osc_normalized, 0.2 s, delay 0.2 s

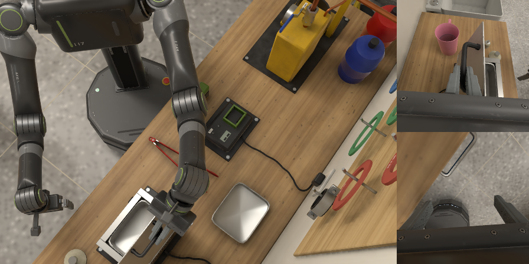R 641 -235 8, 0 0 -100, 0 -100 0, 110. L 808 127 310, 51 -53 -68, -70 -71 2, 10. Camera 897 225 1418, -31 4 -95, 14 99 0

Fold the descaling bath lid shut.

[0.000, 0.001, 0.000, 0.000, 0.000, 0.000, -1.00, -0.138, -0.137, -0.087, -0.036, 0.120, -0.012, 0.88]
